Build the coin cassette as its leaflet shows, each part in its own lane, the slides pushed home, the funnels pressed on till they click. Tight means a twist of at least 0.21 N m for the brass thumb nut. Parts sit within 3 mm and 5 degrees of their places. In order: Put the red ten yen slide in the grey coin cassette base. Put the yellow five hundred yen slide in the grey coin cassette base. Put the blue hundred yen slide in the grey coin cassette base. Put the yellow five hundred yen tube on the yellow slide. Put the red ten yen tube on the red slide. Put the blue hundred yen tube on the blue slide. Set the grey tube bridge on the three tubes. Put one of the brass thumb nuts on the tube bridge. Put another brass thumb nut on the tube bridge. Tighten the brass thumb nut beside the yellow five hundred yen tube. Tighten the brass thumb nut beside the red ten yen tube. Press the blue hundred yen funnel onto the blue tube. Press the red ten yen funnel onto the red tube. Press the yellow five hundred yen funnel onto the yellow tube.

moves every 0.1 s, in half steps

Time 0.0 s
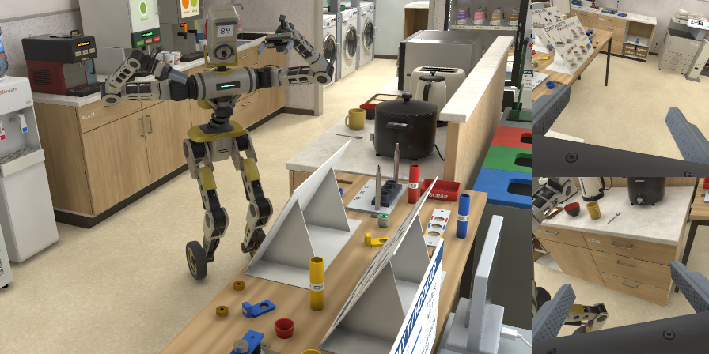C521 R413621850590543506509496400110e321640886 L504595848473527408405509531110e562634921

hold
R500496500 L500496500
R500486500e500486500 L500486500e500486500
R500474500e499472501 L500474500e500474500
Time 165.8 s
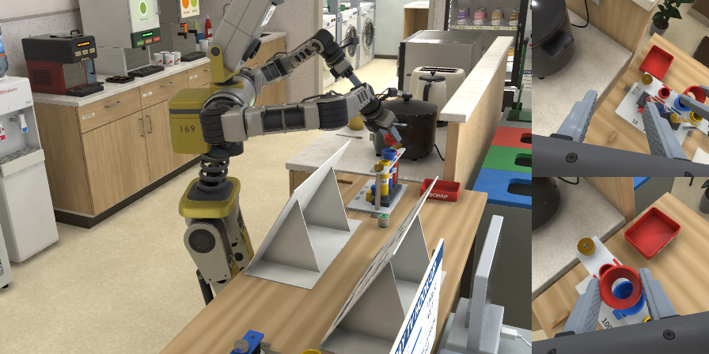C521 R600646704552577537559500419043e541598618 L580612744564577498497500400053e510602799

R522544553501488499500
R514524526
hold
hold
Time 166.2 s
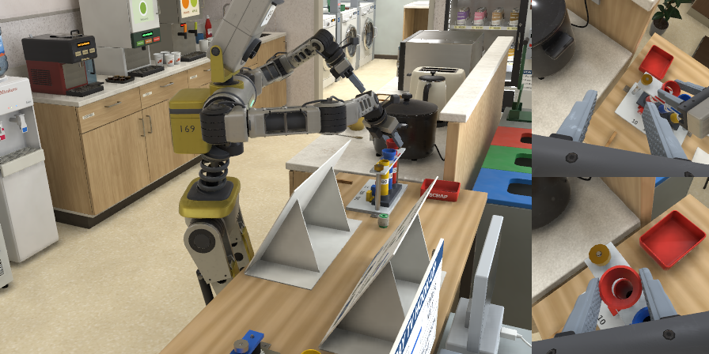C521 R603652711550576540563500422043e541603626 L580612744564577498497500400053e510602799

hold
hold
hold
R503506500
R503514500
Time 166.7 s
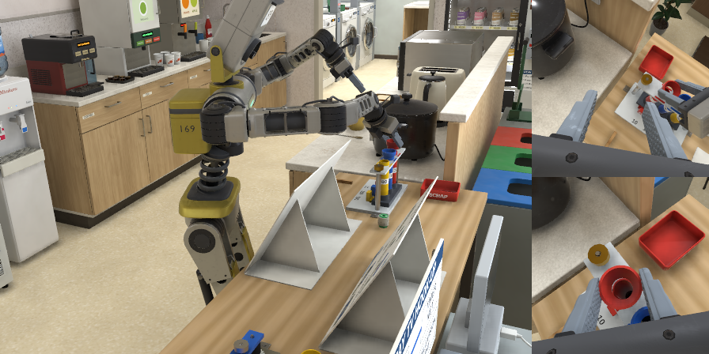C521 R603652711550576540563500422043e541603626 L580612744564577498497500400053e510602799

R501518501500498500500
R500514500
R500514500
R501514499
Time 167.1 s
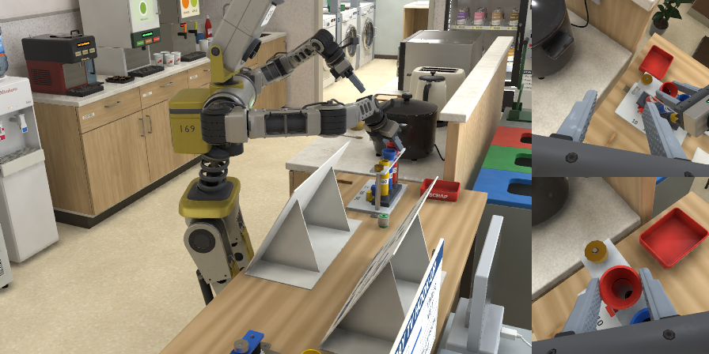C521 R604655711550576541563500423043e541605626 L580612744564577498497500400053e510602799

hold
hold
hold
R500508500
R500512500
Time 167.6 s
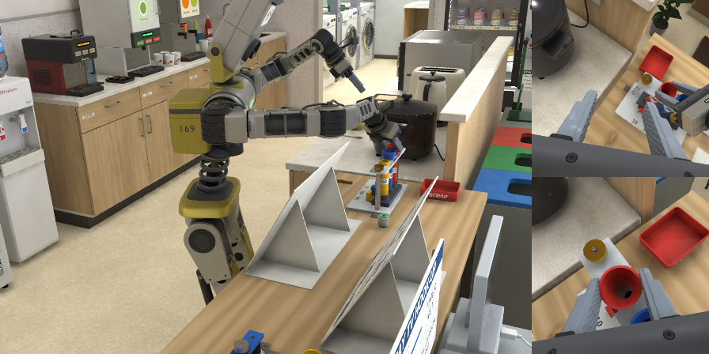C521 R604656711550576541563500423043e541605626 L580612744564577498497500400053e510602799

R500516497
R501520499
R501524499
R500526497
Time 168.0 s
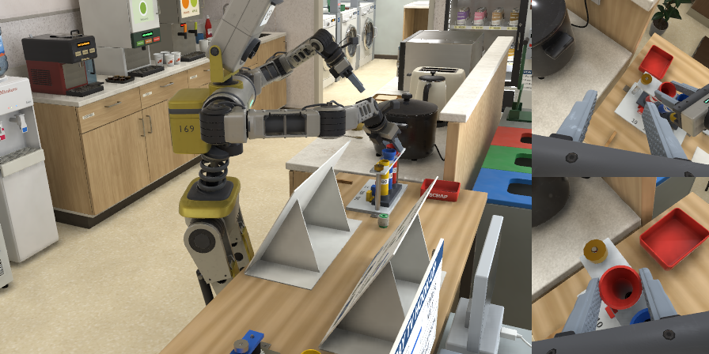C521 R603656711551575542564500423043e541606626 L580612744564577498497500400053e510602799

R500526497
R501526499
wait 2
R501516499
R501508499497500503510
R501506499
